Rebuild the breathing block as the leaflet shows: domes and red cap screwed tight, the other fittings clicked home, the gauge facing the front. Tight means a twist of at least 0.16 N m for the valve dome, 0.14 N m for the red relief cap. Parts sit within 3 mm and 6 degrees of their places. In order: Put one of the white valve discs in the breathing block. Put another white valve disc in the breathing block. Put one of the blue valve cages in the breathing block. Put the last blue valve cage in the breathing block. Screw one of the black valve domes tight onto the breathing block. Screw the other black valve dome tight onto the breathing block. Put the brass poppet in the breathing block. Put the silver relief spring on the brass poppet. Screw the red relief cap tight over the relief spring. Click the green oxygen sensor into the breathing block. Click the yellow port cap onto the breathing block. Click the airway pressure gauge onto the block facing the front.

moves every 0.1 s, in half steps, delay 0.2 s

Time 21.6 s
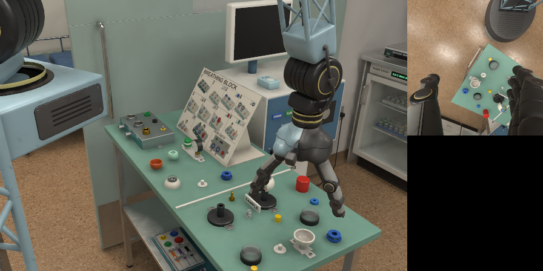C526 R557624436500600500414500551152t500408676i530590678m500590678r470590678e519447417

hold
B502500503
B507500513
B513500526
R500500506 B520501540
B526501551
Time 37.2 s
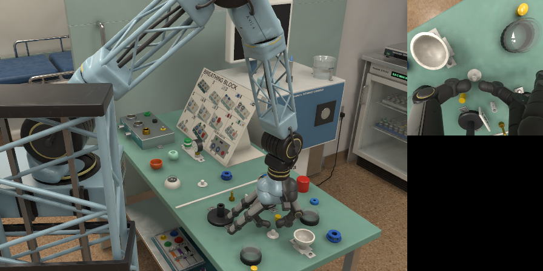C526 R555687484500600500400500494014t500480658i530625656m500517660r470625656e516511459

R498508500
hold
hold
R500500500
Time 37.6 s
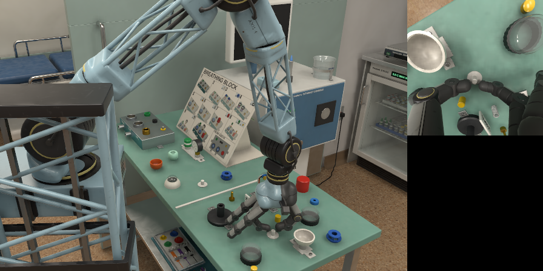C526 R555689484500600500400500494014t500480658i530625656m500517660r470625656e518513460

hold
hold
Rt500503500m500497500
Rt500505500m500495500
hold
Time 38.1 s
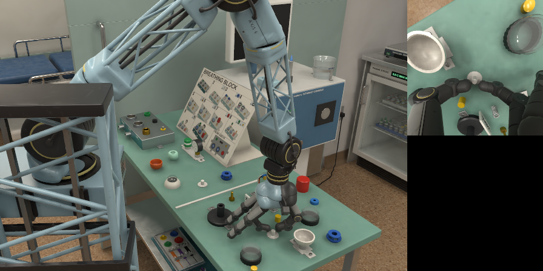C526 R555689484501600500400501494014t500480658i530625656m500517660r470625656e518513461

Rt500504500m500495500
Rt500504500m500495500
Rt500499500m500499500
Rt500501498i500497503m500495497r500497503
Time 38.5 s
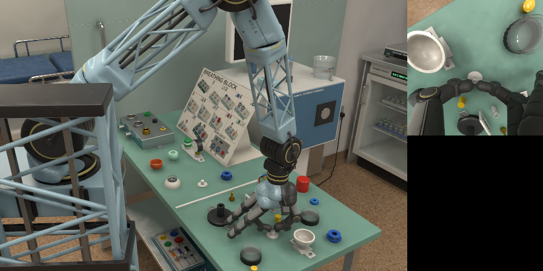C526 R555689484501600500400501494005t500484658i530625656m500512660r470625656e518513461

Rt500504496i500493506m500491494r500493506
Rt500506496i500493506m500489493r500493506
Ri500493506m500490494r500493506
Rt500508496i500492506m500489494r500492506
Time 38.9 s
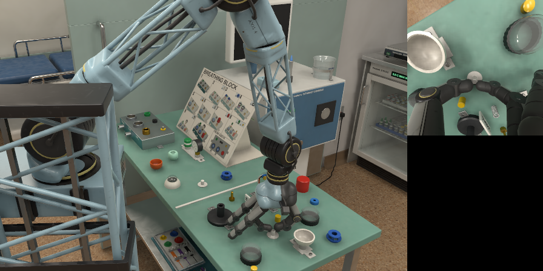C526 R555689484501600500400501494005t500484658i530621660m500512660r470621660e518513461

Ri500492506r500492506
Ri500492506r500492506
Ri500492505r500492505
hold
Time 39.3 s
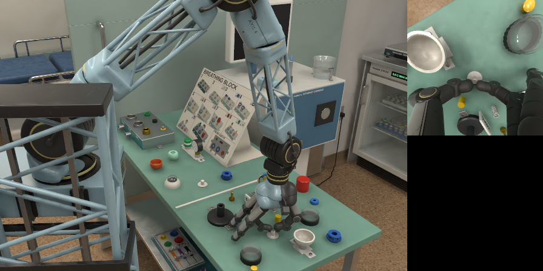C526 R555689484501600500400501494004t500484658i530612667m500512660r470612667e518513461

R500498500
R500488500t500507496i500496502m500488493r500496502
R498476502i500494503r500494503
R496456506
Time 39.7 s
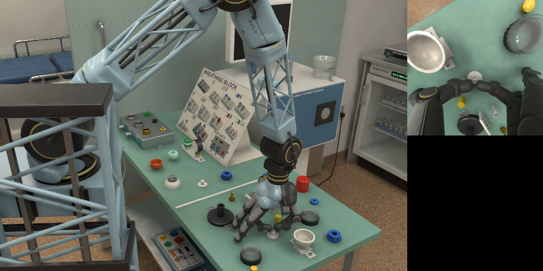C526 R555689484501600500400501494004t500484658i530605671m500512660r470605671e518513461

R491442516i500495503r500495503
R482428537i500495502r500495502
R467424558
R451428583
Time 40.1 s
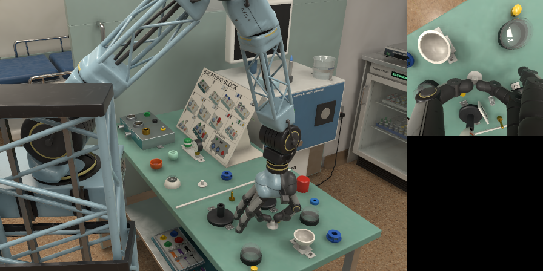C526 R554680486501600500400501494004t500484658i530599675m500512660r470599675e513507459

R440438599i500498501r500498501
R432452610500498502500
R425462612
R421472612
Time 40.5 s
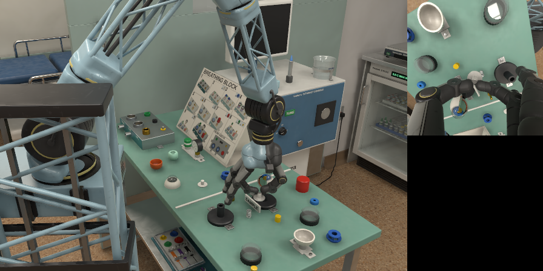C526 R544666503501600500400501494004t500484658i530595676m500512660r470595676e501497466

R420478610
R417484611
R416486609502498500500
R414490609
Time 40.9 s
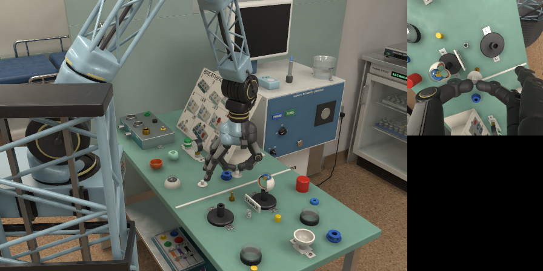C526 R528660525501600500400501493004t500484658i530594677m500512660r470594677e491492478

R412494609
R413496611
R414496609
R416496609500498500500
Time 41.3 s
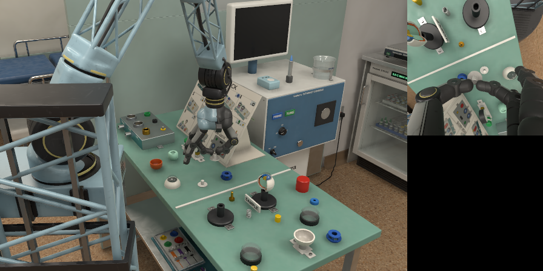C526 R511659547501600500400501492004t500484658i530594677m500512660r470594677e483490492

R416496609
R417496613
R417496613502498502500
R419496614e464520566
